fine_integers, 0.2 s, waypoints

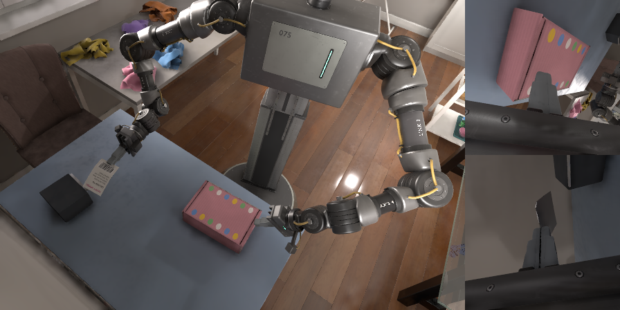R 482 -508 150, 98 -15 -12, -11 1 -99, 0. L 498 41 128, 0 -71 -71, 1 -71 71, 0. Base. Camera 935 3 1016, -60 -12 -79, -32 94 10
48198,-50778,15008,-12174,14066,-12570,0,49811,4121,12839,23557,79,7,0,0,0,0

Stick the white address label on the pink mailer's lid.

49092,-44130,16008,-13796,12219,-10470,0,49760,4119,12793,23525,261,-36,0,14,0,0
